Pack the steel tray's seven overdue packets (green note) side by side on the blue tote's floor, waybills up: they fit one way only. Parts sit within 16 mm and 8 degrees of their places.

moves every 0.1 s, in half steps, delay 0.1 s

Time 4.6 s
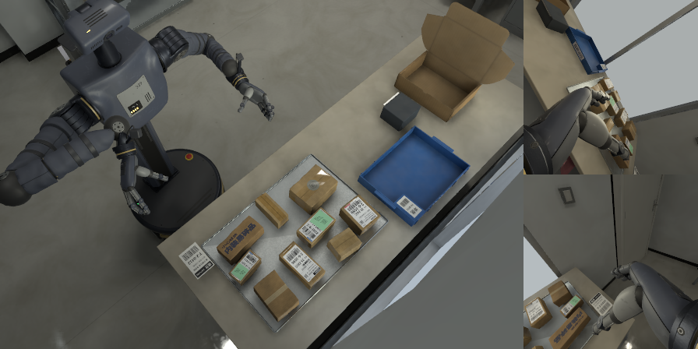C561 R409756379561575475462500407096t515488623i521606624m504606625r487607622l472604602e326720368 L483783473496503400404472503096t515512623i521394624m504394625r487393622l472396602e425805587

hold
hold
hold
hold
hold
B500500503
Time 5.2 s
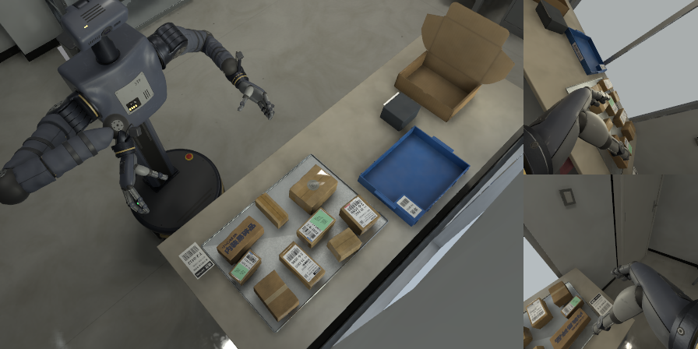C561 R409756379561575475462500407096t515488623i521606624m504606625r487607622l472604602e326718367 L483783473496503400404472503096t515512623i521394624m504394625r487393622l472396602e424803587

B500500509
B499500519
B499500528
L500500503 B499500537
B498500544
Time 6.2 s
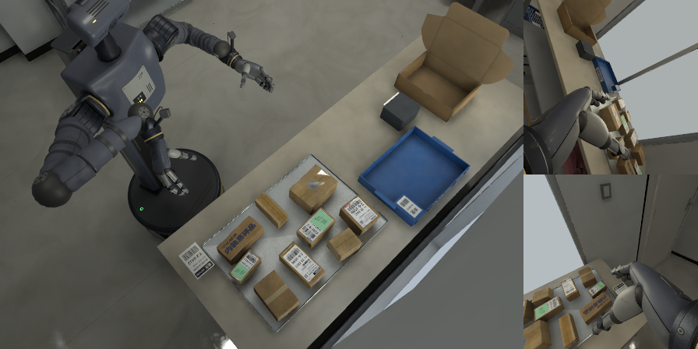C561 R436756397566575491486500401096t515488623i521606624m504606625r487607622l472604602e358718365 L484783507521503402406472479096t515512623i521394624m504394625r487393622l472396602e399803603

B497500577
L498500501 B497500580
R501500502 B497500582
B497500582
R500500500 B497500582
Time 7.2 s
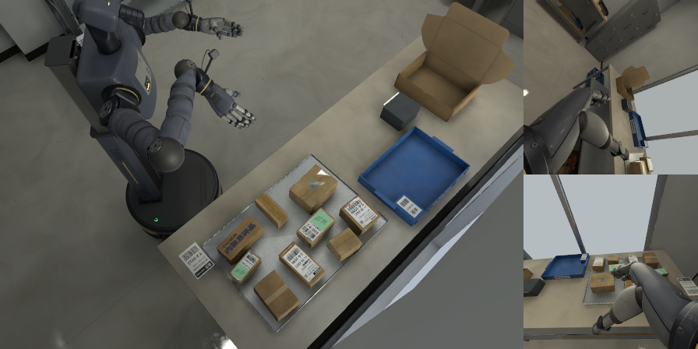C561 R477756464558575531547500412096t515488623i521606624m504606625r487607622l472604602e435718395 L452783581574503433436472428096t515512623i521394624m504394625r487393622l472396602e323803608

B497500561
B498500555
R499500498 B498500548
B498500540
L501500498 B499500532
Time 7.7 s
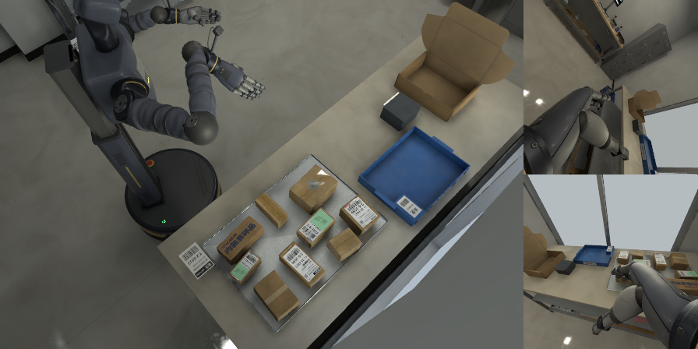C561 R480756489551575542563500423096t515488623i521606624m504606625r487607622l472604602e451718411 L432783599586503449452472417096t515512623i521394624m504394625r487393622l472396602e304803602

L501498498 B499500524
R501500498 B499500515
R502500496 L503500497
B504500500
B511500498
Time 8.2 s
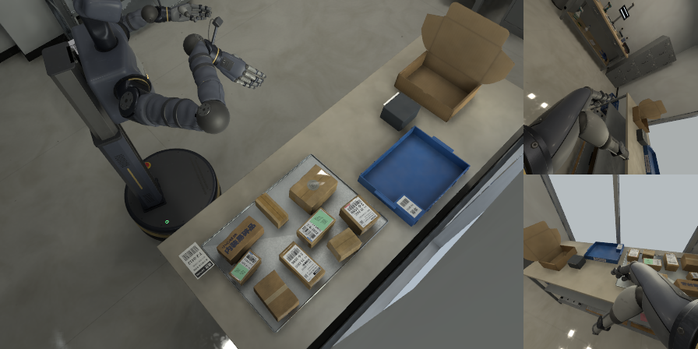C561 R480756499548575546569500428096t515488623i521606624m504606625r487607622l472604602e457718418 L424783605590503456458472413096t515512623i521394624m504394625r487393622l472396602e296803598

B519500496
B527500494
B535500493
B542500492
B549500491
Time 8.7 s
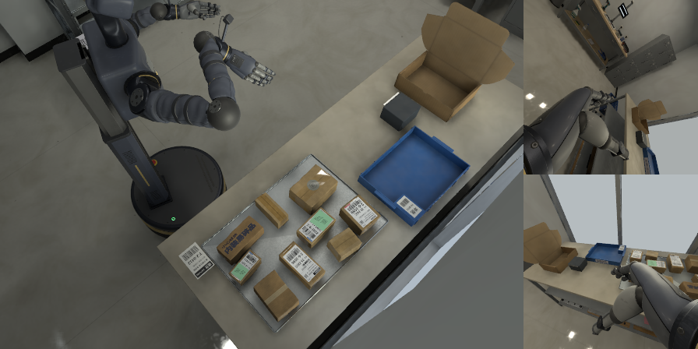C561 R491756502548575545568500427096t515488623i521606624m504606625r487607622l472604602e467718422 L436783609589503455457472414096t515512623i521394624m504394625r487393622l472396602e308803603

B554499490
B559499489
B564499490
B567499491
B569499490
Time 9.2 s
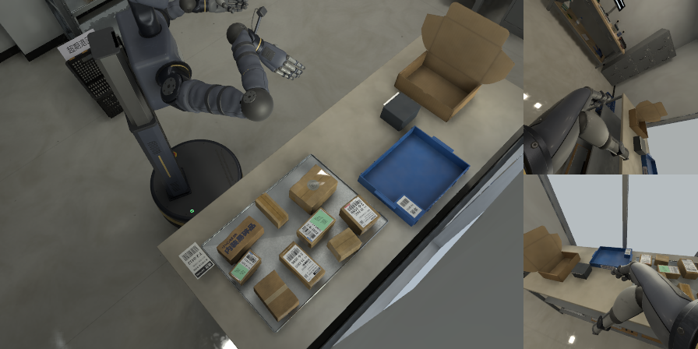C561 R519756509550575544566500425096t515488623i521606624m504606625r487607622l472604602e491718430 L468783617587503451454472416096t515512623i521394624m504394625r487393622l472396602e340803616

B570499490
B571499490
B570499489
B568499489
B566500490
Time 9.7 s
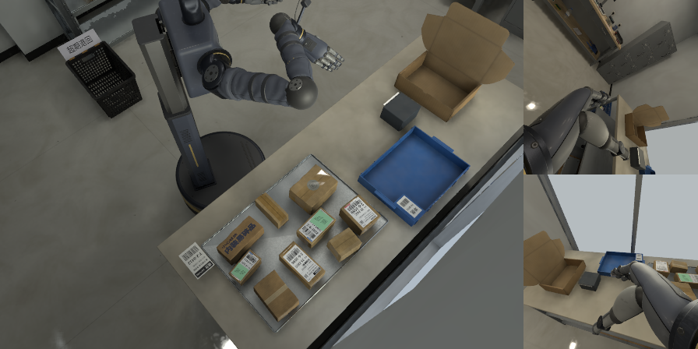C561 R558756517552575541562500422096t515488623i521606624m504606625r487607622l472604602e530718440 L512783628585503447450472418096t515512623i521394624m504394625r487393622l472396602e388803635

B562500491
B558500490
B553499490
B547500492
B539500495
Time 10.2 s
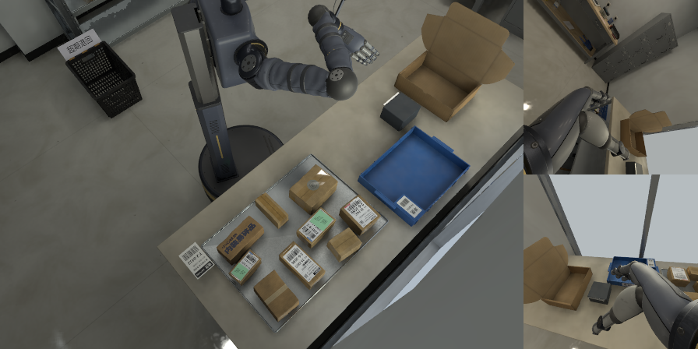C561 R585756523553575539560500420096t515488623i521606624m504606625r487607622l472604602e551718445 L543783635583503445448472420096t515512623i521394624m504394625r487393622l472396602e415803644

B532500496
B525500495
B517500497
B508500498
B502500497
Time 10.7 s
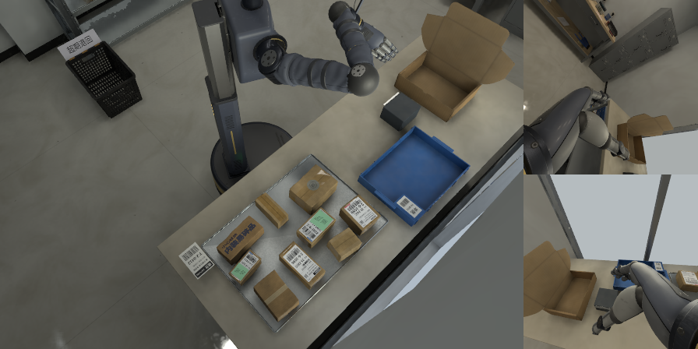C561 R601756525554575539558500419096t515488623i521606624m504606625r487607622l472604602e565718449 L560783638582503443446472420096t515512623i521394624m504394625r487393622l472396602e432803649

B500500492
B499500483
B500500473
B500500464
R501500496 B500500456
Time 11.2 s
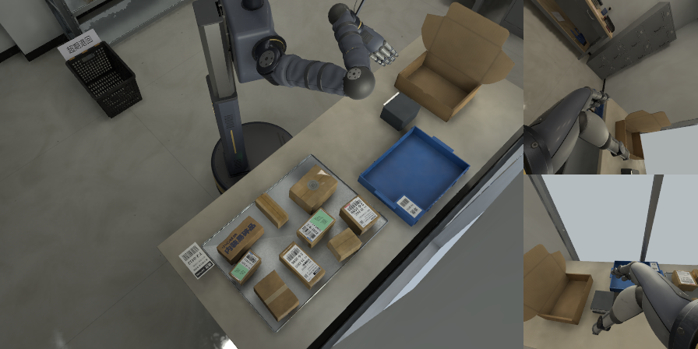C561 R599756517556575535553500415096t515488623i521606624m504606625r487607622l472604602e558718442 L566783632579503438441472424096t515512623i521394624m504394625r487393622l472396602e441803652

L500498498 B500500449
B500500443
L500500498 B500500437
B500500431
R498500498 B500500426
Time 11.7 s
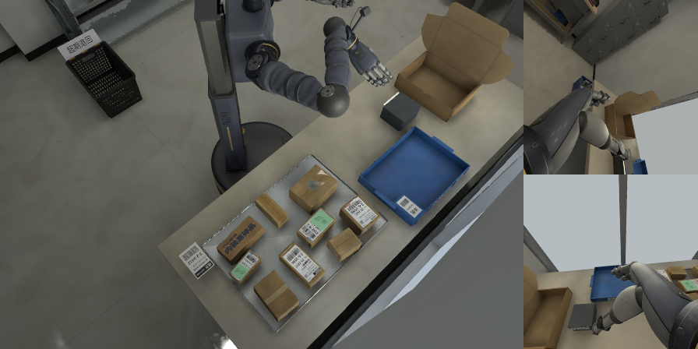C561 R592756494562575524536500407096t515488623i521606624m504606625r487607622l472604602e539718428 L581783613566503425428472436096t515512623i521394624m504394625r487393622l472396602e460804655

B500500423
B500500420
B500500418
L500500500 B500500418
B500500418
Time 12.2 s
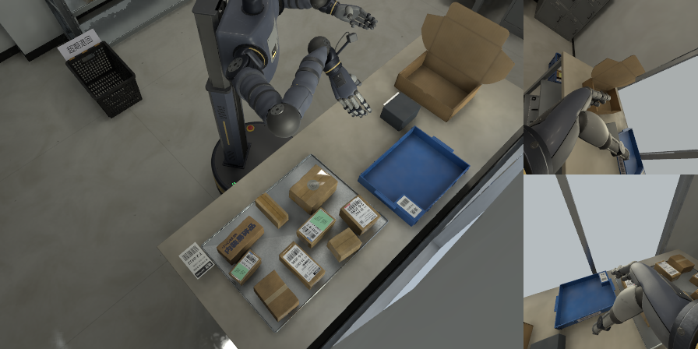C561 R572756460566575505508500400096t515488623i521606624m504606625r487607622l472604602e502718413 L596783578541503409413472460096t515512623i521394624m504394625r487393622l472396602e493804654

B500500419
B500500422
B500500426
B500500430
B500500434
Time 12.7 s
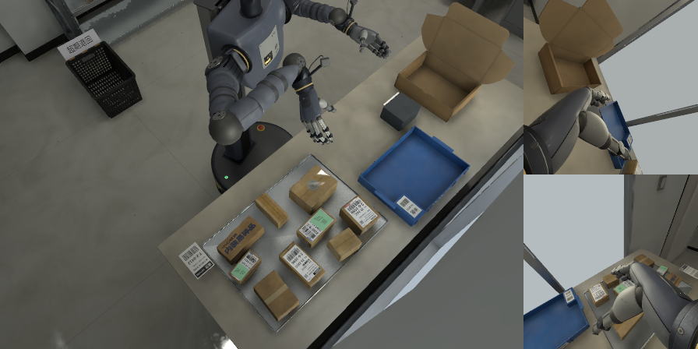C561 R543756434565575485478500402096t515488623i521606624m504606625r487607622l472604602e463718410 L601783539512503401405472487096t515512623i521394624m504394625r487393622l472396602e525804643

B500500440
B500500447
R501500502 B500500455
B500500463
L501500501 B500500471
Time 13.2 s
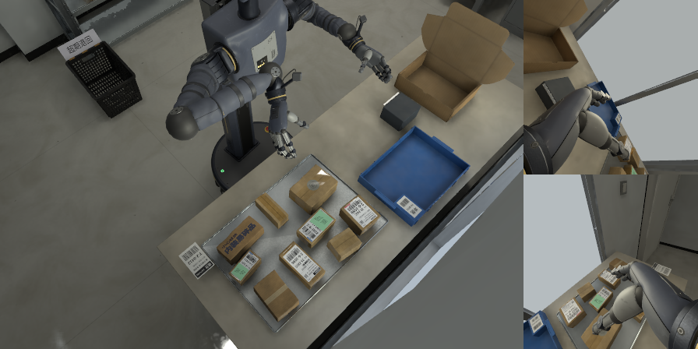C561 R517756422560575472457500410096t515488623i521606624m504606625r487607622l472604602e434718415 L597783511491503401404472508096t515512623i521394624m504394625r487393622l472396602e545804629

B500500479
R503500500 L500500503 B500500488
L502500504
hold
hold
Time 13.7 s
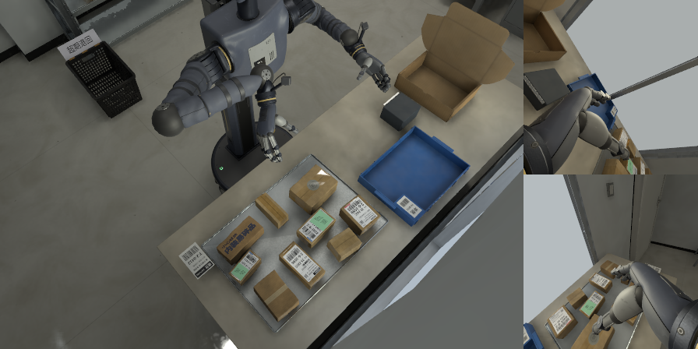C561 R509756419558575468451500413096t515488623i521606624m504606625r487607622l472604602e426718418 L595783503484503401405472515096t515512623i521394624m504394625r487393622l472396602e550803624

hold
hold
hold
Lt500502499i500497498m500499499
Lt500509496i500489495m500493497r500497498l500499499
Lt500517490i500481488m500485491r500489494l499493495
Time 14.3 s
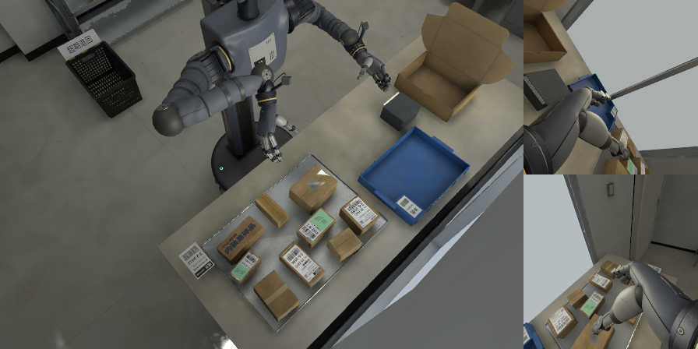C561 R510756419558575468451500413096t515488623i521606624m504606625r487607622l472604602e426718418 L595783504484503401405472515096t515513623i521394624m504393625r487393621l472396602e550803624

Lt498519487i500479486m500483489r500485491l499489492
Lt499515488m500484487r500484489l498481484
Lt499508492i500492492m500489491l499486487
Lt500504496r500494494l499492492
Lr500494495l499496495
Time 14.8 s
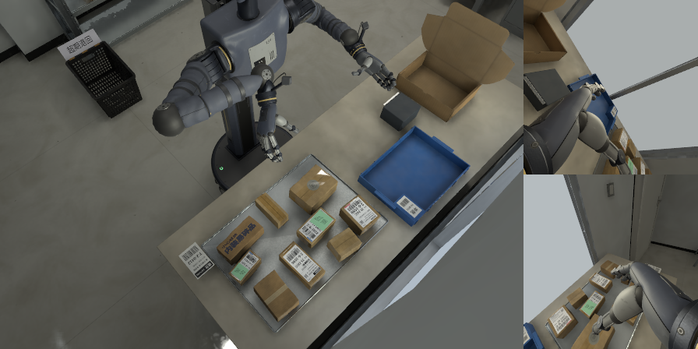C561 R510756419558575468451500413096t515488623i521606624m504606625r487607622l472604602e426718418 L595783504484503401405472515096t514535607i521371609m504371609r487374609l471379588e550803624

Lt501501499l499497496
Rt500498499i500503498m500501499
Rt500491496i500511495m500507497r500504498l500501499
Rt500484491i500517490m500512493r500511493l499507495
Rt501480486i500521485m500519487r500515490l499511492
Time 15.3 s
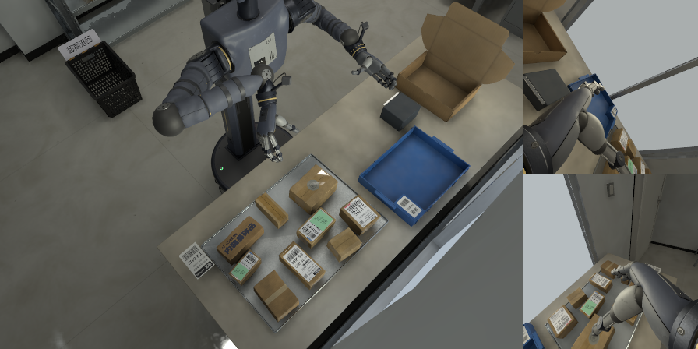C561 R510756419558575468451500413096t515485622i521607624m504608624r487608621l472604602e426718418 L595783504484503401405472515096t515536606i521370607m504370608r487369605l470377586e550803624

Rt500484487i500516488m500513489r500516489l498519484
Rt498491491i500510490m500510491l499514487
Rt498497497i500504495m500506495r500508493l499508492
Rt500499499r500505495l499504495
Rl499503496
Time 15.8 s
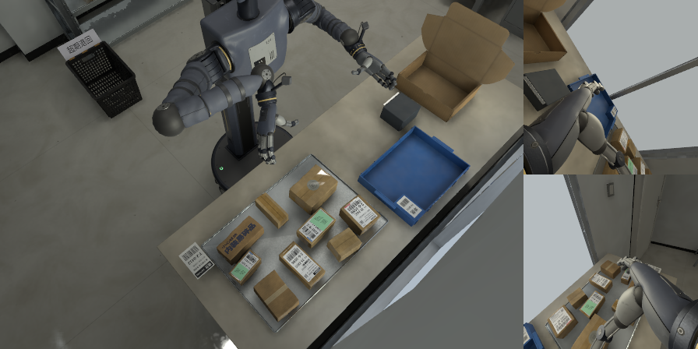C561 R510756419558575468451500413096t514464607i521630608m504629609r487628607l470622587e426718418 L595783504484503401405472515096t515536606i521370607m504370608r487369605l470377586e550803624

R500502500
R501506501504500501500
R504512501510500501500
R506520500514500499500
R507528501520502499500
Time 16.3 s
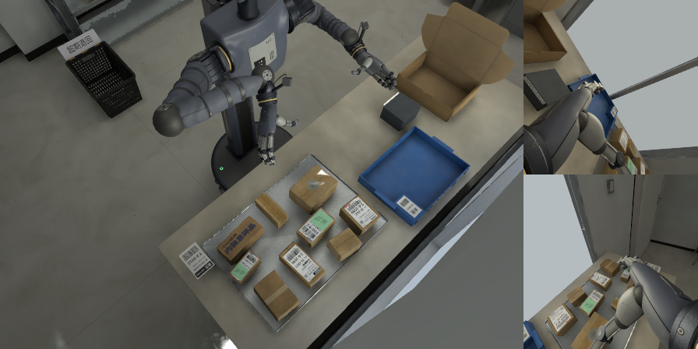C561 R510757419558576470451503413096t515464606i521630607m504630609r487630604l470623586e426719418 L595783504484503401405472515096t515536606i521370607m504370608r487369605l470377586e550803624

R509534502525502499500
R512538505531502499500e501530490
R513544506537504498500e502538489
R515548508542504498500e498538490
R516550512547506497500e495540490
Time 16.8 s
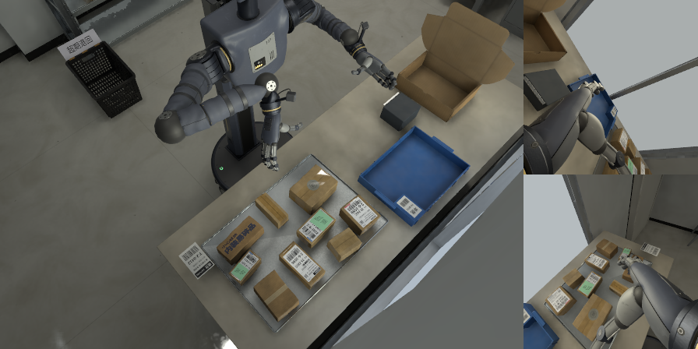C561 R513767421558581489449525418096t515464606i521630607m504630608r487630604l470623586e426726415 L595783504484503401405472515096t515536606i521370607m504370608r487369605l470377586e550803624

R518550516549508494500e492542490
R518550527556504492500e490544493
R519544553563498490500e488546495
R519530580566490487500e486552495
R517512597567484483500
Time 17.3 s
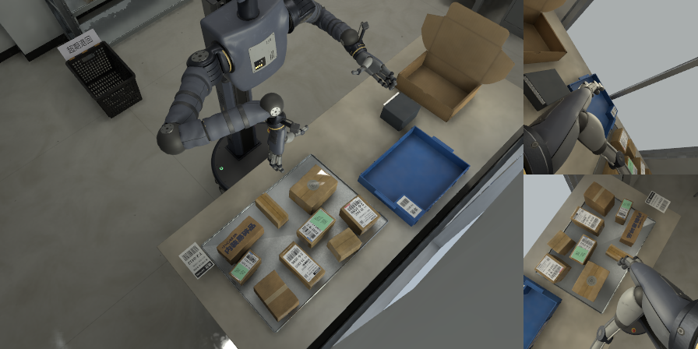C561 R518780430563573527450565443096t515464606i521630607m504630608r487630604l470623586e424737413 L595783504484503401405472515096t515536606i521370607m504370608r487369605l470377586e550803624

R516494601568484479500
R516474598570486474500
R517456588572492471500
R516440571574498470500
R517426553575504468500
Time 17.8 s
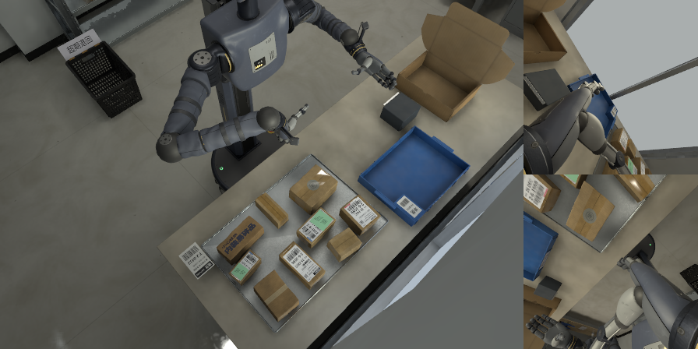C561 R524773459569520570474596499096t515464606i521630607m504630608r487630604l470623586e419751414 L595783504484503401405472515096t515536606i521370607m504370608r487369605l470377586e550803624

R517416529575512468500
R517412502572520471500
R517414475571526473500
R516422450571532476500
R514436426569538481500
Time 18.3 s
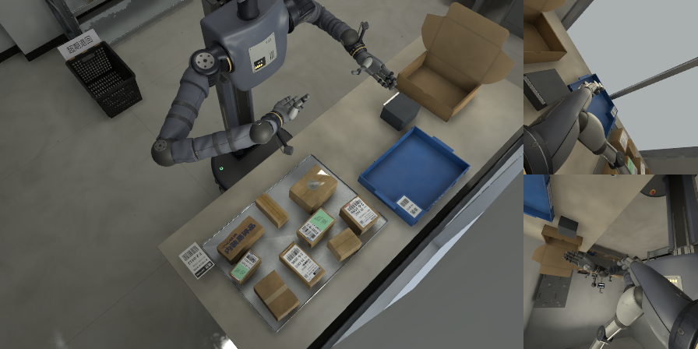C561 R529750461576462553501582558096t515464606i521630607m504630608r487630604l470623586e413759417 L595783504484503401405472515096t515536606i521370607m504370608r487369605l470377586e550803624

R509454408566544487500
R505474394564546496500
R499496385561548502500e466520523
R493518383558548507500e466516523
R486542385556546516500e466512523
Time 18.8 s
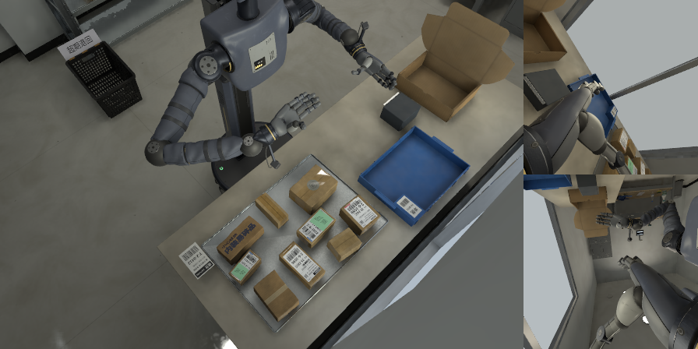C561 R531740429580444481542530586096t515464606i521630607m504630608r487630604l470623586e402768424 L595783504484503401405472515096t515536606i521370607m504370608r487369605l470377586e550803624

R481562393553542522500e466512523
R475576406551540527500e470506521
R468588422548536530500e470504521
R463596439547530532500
R460602455545524533500e474500520
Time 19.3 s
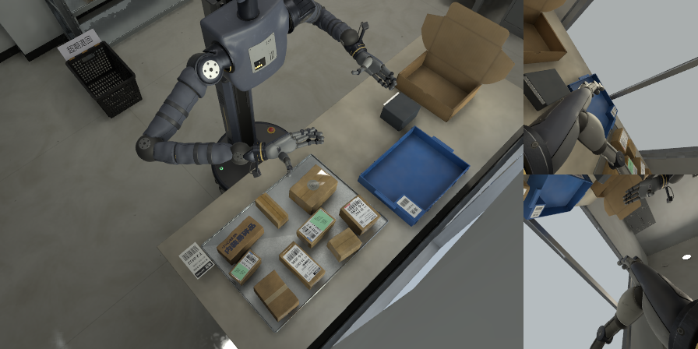C561 R525758403574479436566505575096t515464606i521630607m504630608r487630604l470623586e395769428 L595783504484503401405472515096t515536606i521370607m504370608r487369605l470377586e550803624

R456600468544520535500e477494517
R455596481541516535500e478494515
R453592489538512535500e482496514
R450586495537508534500e482496514
R451578504534506531500e484494512
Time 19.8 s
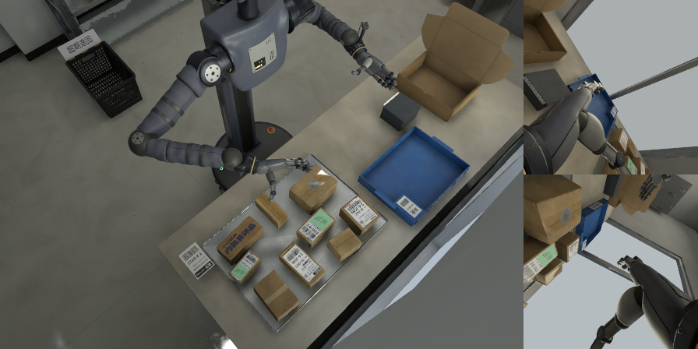C561 R512787395560529425578502563096t515464606i521630607m504630608r487630604l470623586e388768433 L595783504484503401405472515096t515536606i521370607m504370608r487369605l470377586e550803624

R454568512532502527500e488494510
R457558518531500526500e490492508
R461548522529498521500e490492508
R467538524525498517500e492494506
R470532524522498515500e492494506
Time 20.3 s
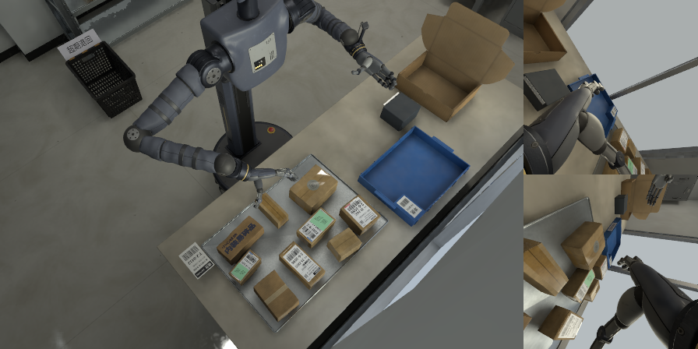C561 R500806399547563439578503563096t515464606i521630607m504630608r487630604l470623586e385766435 L595783504484503401405472515096t515536606i521370607m504370608r487369605l470377586e550803624

R474524522519496512500e493492505
R481518518515496511500e496492502
R485514513512498508500e499498501
R489510512509498505500e497500503
R493506507506498503500
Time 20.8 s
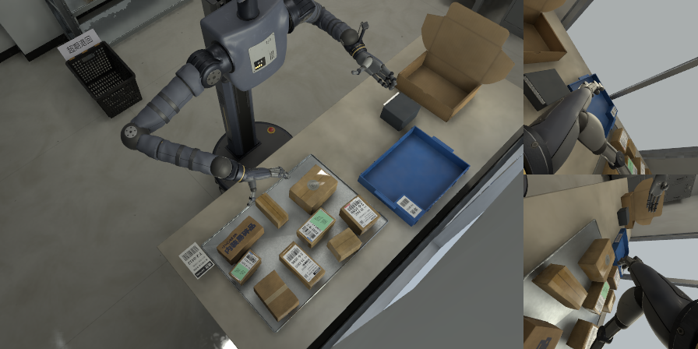C561 R493813405541577451576501565096t515464606i521630607m504630608r487630604l470623586e383764437 L595783504484503401405472515096t515536606i521370607m504370608r487369605l470377586e550803624

R497500503
hold
hold
R499524501501500501500t500502501i500498501m500498501r500499501l501498502
R499548501t500508507i500490508m500490508r500490508l502490510
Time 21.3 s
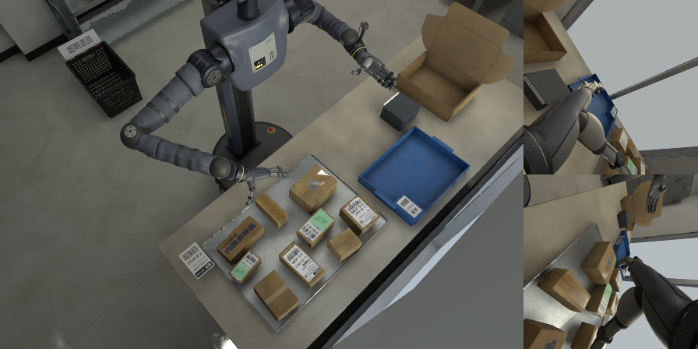C561 R492814406541579454575500566096t515464606i521630607m504630608r487630604l470623586e383764437 L595783504484503401405472515096t515536606i521370607m504370608r487369605l470377586e550803624

R497556500t500512510i500488510m500488510r500489510l502488511
R497550500i500489509m500489509r500489509l501488510
R497532503t500508505i500488508m500488508r500488508l500489508
Rt500505503i500487508m500488508r500487508l500488507
R500500500t500504502i500488506m500488505r500488506
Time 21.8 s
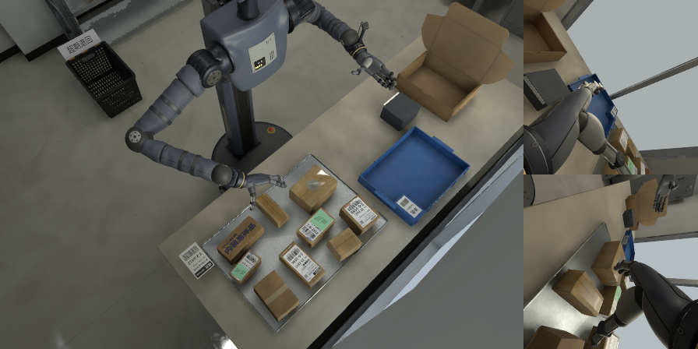C561 R492826406541579454575500566096t515476617i521615619m504616620r487617616l472606601e384772439 L595783504484503401405472515096t515536606i521370607m504370608r487369605l470377586e550803624

Rt500504502i500486504m500487502r500488503l500497501
Rt500507504i500487502m500488500r500488501l500498501
Rt500508504i500499499m500494500r500495500
Rt500511504i500502498m500496500r500496500l500499501
Rt500513502i500500499r500497500
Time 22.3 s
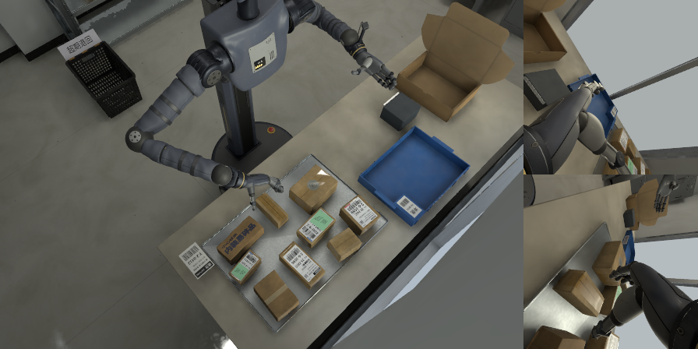C561 R492826406540579454575500566096t515485622i521595626m504597625r487598622l472597606e384772439 L595783504484503401405472515096t515536606i521370607m504370608r487369605l470377586e550803624

Ri500497500
Rt500503501i500498501
R500502500t500502500i500499500 L499500499t500497503i500504503m500504503r500505504l501504504
R503514497 L494498483498504493500t500490509i500512510m500512510r500513510l502511511
R507528493 L486496462498508485500t500488510i500512510m500512510r500513510l502512511
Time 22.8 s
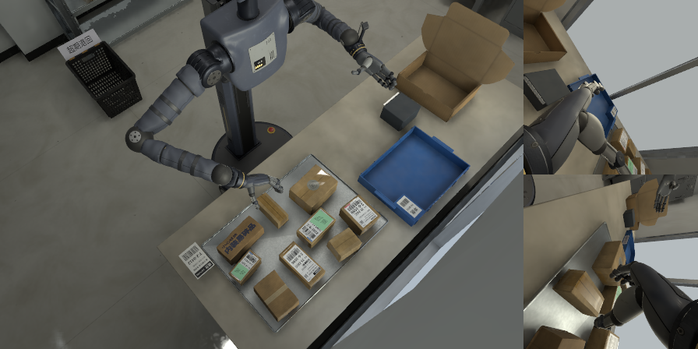C561 R492826406540579454575500566084t515496625i521595626m504595625r488595622l473596607e384772439 L595783504484503401405472515096t515536607i521371608m504370609r487370606l470378587e550803624

R509544490 L478494442498512479500t500490508i500512509m500512509r500513509l500512509
R511556488 L470492426496516472500t500493504i500513508m500513508r500512508l500511507
R511558488 L461490418494518468500t500495502i500513507m500513506r500512506l500510506
R509552490t500505500i500496500m500496500r500497500l500497501 L454488417494518468500t500495502i500513506m500513504r500513504l500508505
R505540494t500513500i500488500m500488500r500489500l500489503 L447488419494518468500t500494503i500512503m500512501r500512501
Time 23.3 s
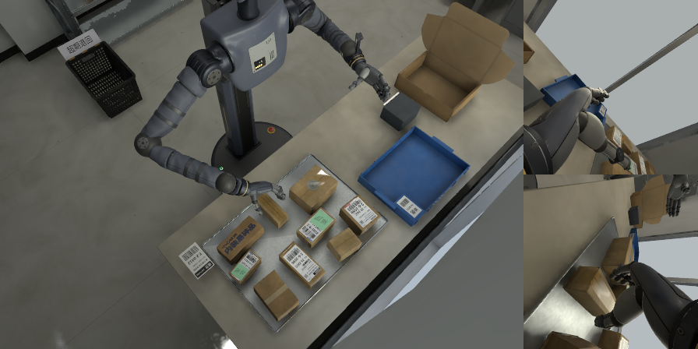C561 R494838403541579454575500566082t515499624i521595625m504595625r488595622l473596607e388784441 L587781487473505404404494527096t515522618i521391622m504391624r487391620l472397603e557811611

R504526496t500513500i500488500m500488500r500489500l500488502 L444488422496518466500t500492504i500509501m500506500r500505500e532520429
R503512497t500512500i500488500m500488500r500489500l499489500 L442486428494518468500t500493504m500505500r500504500l501502501e534514433
Rt500511500i500488500m500488500r500488500 L445486433496516469500t500490504i500503500m500504501r500503500l501502501e531508436
Rt500498500i500492500m500488500r500488500l499492499 L452488446496514475500t500490502m500504500
Rt500507500i500498500m500501500r500499500l500499500 L461488459496512480500t500491501m500502500r500502500
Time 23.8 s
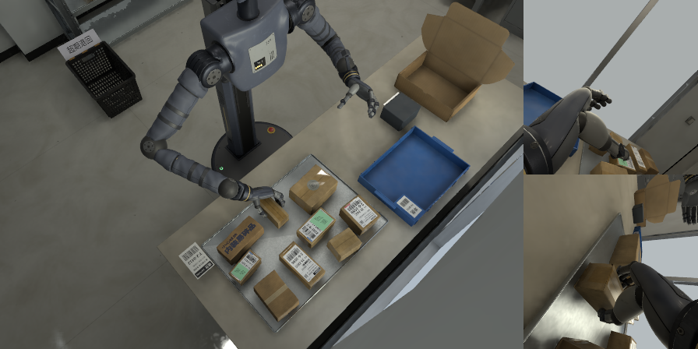C561 R495844402540579454575500566053t515511624i521579626m504579625r487579622l472578609e391789442 L571777465459511410413526543090t515509624i521404625m504404625r487403622l472403606e567816589

Rt501520497i500496499m500502499r500499499 L478494480498506487500
Rt502532495i500492499m500500499r500501500 Lt500498500i500501500m500501500
Rt502527495i500489498m500495499r500497499 L499500501t500499500i500500499m500500501
Rt501527495i500484498m500490499l500498500 Li500499500m500499500
R500486500t501525495i500483497m500490498 Li500499500m500499500
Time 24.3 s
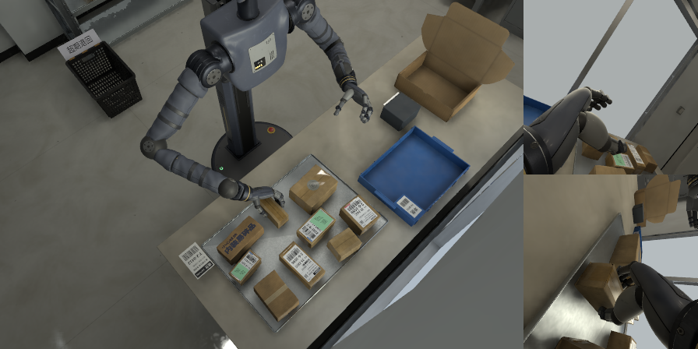C561 R495844402540579454575500566051t516515624i521581626m504581625r487581622l472578609e391789442 L566776461456513411417533546081t515502624i521406625m504406625r488404622l473404606e568816586

R500470500
R500446500
R500426500
R506416503504502498500
R513416506511504499500
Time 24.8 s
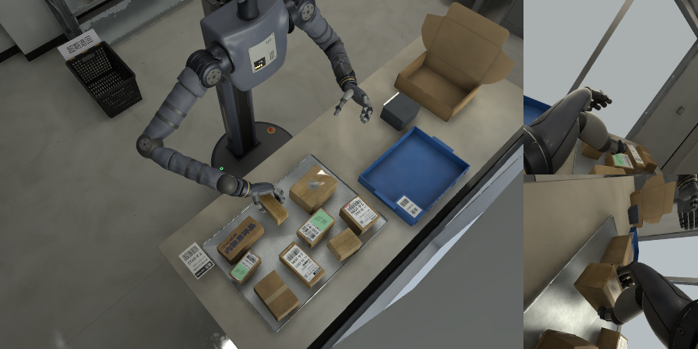C561 R495834402540579454575500566050t516514624i521579625m504579625r487579622l472576609e389783439 L566776461456513411417533546082t515501624i521405625m504405625r488404622l473404606e568816586

R522430512518506501500t500527495
R530446517525508499500
R538458521531508499500
R542464522535510500500
R543470521537510498500
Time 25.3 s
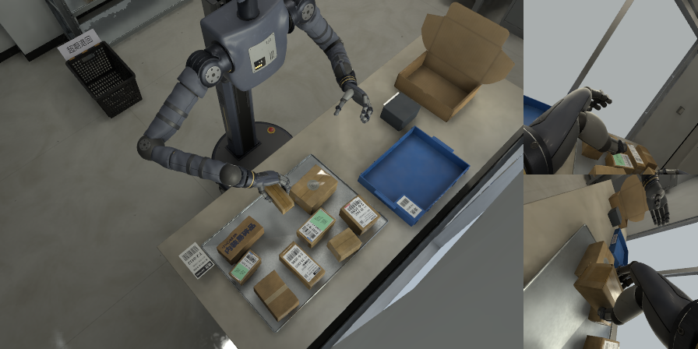C561 R502817406539586468579487560050t516514625i521579625m504579625r487579621l472576609e393781435 L566776461456513411417533546082t515501624i521405625m504405625r488404622l473404606e568816586

R542472522537510498500t499527494m501492499r501497500
R542474522537510498500
R542474522535512500500
R542474522535512500500
R541474524537510498500
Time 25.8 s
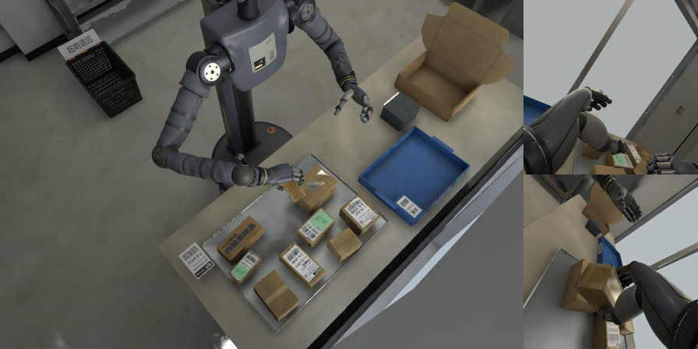C561 R513809413537593495584469544050t515514624i521579625m504580625r488580622l472576609e405787430 L566776461456513411417533546082t515501624i521405625m504405625r488404622l473404606e568816586

R541474524535510497500
R542472522534512498500
R542472522535512500500
R541474524537510498500
R541474524537510498500
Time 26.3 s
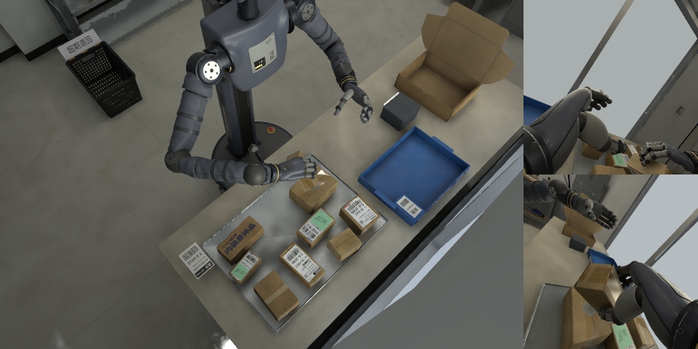C561 R525802421539589523587457522050t514514624i521579625m504580625r488580622l472576609e415792428 L566776461456513411417533546082t515501624i521405625m504405625r488404622l473404606e568816586

R541472524535510500500
R539474522535512500500t502527494i499485498m500492498
R541474521535512497500e525508499
R541474524535510497500
R541474524537510498500
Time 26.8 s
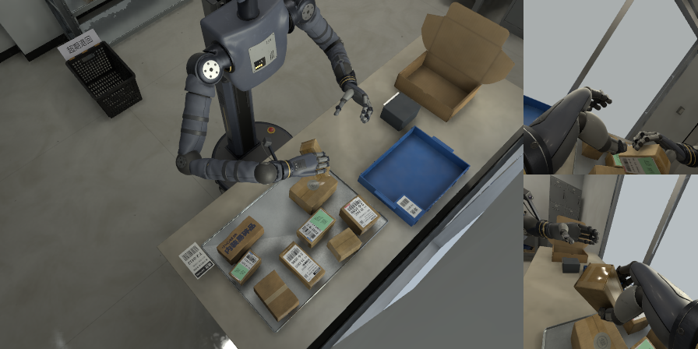C561 R536795428543577547588452498050t515514624i521579625m504580625r488580622l472576609e424795428 L566776461456513411417533546082t515501624i521405625m504405625r488404622l473404606e568816586

R541476524535512500500
R541476524535512500500
R539474525537510498500
R539476525537510498500
R539476525534512498500
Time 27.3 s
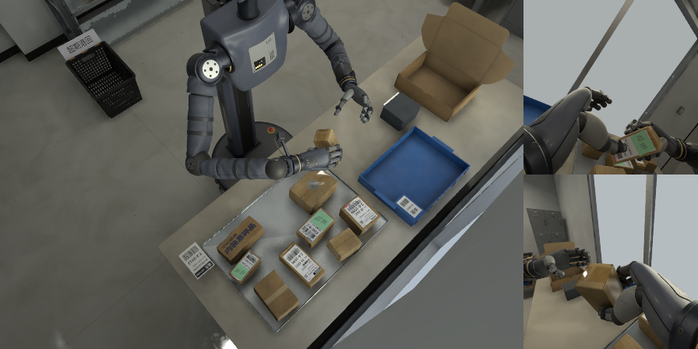C561 R547787435549557566586457473050t515514624i521579625m504580625r488580622l472576609e431799429 L566776462456513411417533546082t515501624i521405625m504405625r488404622l473404606e568816586

R538478524533510500500
R531482520527508500500
R523486516520506499500
R512490508513504498500
R503496503
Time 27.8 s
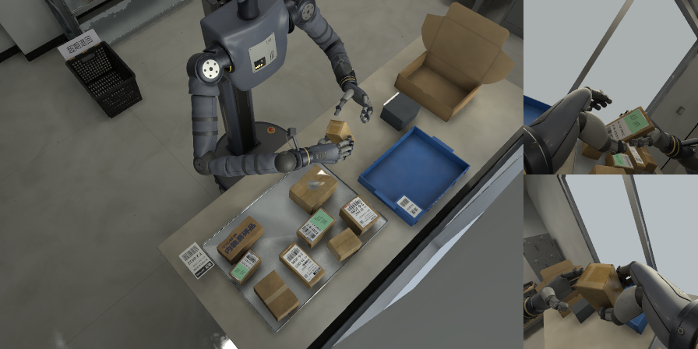C561 R557781441555537575583466456050t515514624i521579625m504580625r488580622l472576609e437801431 L566776462456513411417533546082t515501624i521405625m504405625r488404622l473404606e568816586

hold
hold
L494504483499500501500t500497500i500502500m500501500r500501500l500501500
L484508467t500493501i500504501m500502500
L478510453499498501500t500498500i500502500m500501500
